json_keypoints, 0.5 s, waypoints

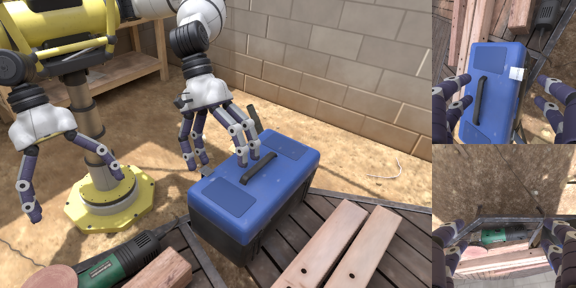R 816 -291 167, 47 2 -88, 10 99 8, 193, tips 29 -109 235, 29 109 234, -29 109 235, -29 -109 235. L 1010 56 206, 54 -13 -83, -83 -25 -49, 160, tips 29 93 235, 29 -93 235, -29 -94 235, -29 92 234. Camera 1462 -377 749, -58 53 -62, 67 74 1
{"right": {"points": [759.4, -293.9, 272.7, 805.2, -396.5, 158.3, 826.1, -185.5, 175.3], "thumb": [29.5, -109.1, 234.7], "index": [29.5, 109.2, 234.4], "middle": [-29.5, 108.7, 234.5], "ring": [-29.5, -108.5, 234.7]}, "left": {"points": [946.0, 71.6, 305.7, 935.6, 33.2, 161.1, 1085.1, 78.4, 250.1], "thumb": [29.4, 92.8, 234.6], "index": [29.5, -92.5, 234.9], "middle": [-29.5, -93.8, 234.7], "ring": [-29.5, 92.2, 234.4]}}

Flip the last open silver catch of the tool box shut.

{"right": {"points": [759.2, -293.1, 273.0, 805.0, -395.7, 158.7, 826.0, -185.1, 175.3], "thumb": [29.5, -108.5, 234.7], "index": [29.5, 108.7, 234.5], "middle": [-29.5, 108.1, 234.6], "ring": [-29.5, -107.9, 234.8]}, "left": {"points": [870.2, 124.0, 297.6, 861.1, 116.8, 148.0, 1011.1, 132.1, 246.7], "thumb": [29.4, 93.2, 234.5], "index": [29.5, -92.3, 234.9], "middle": [-29.5, -93.0, 234.7], "ring": [-29.5, 92.7, 234.4]}}
